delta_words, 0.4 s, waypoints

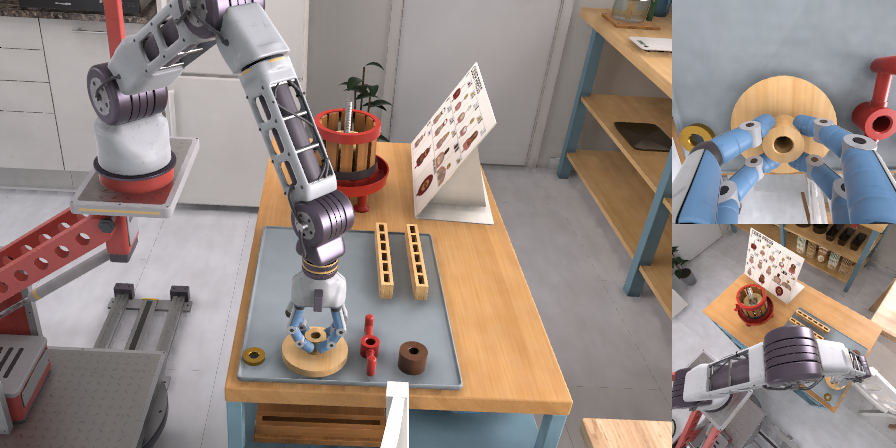R 8 813 925, -1 100 0, 100 1 0, 15, tips 20 -15 146, 18 16 146, -18 10 144, -18 -10 144. Base. Camera 859, 3 53 85, 100 -5 0

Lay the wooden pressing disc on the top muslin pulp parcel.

R right 3 up 58 away 30 close 15t498523488i500466482m500478488r500525486 B500500500
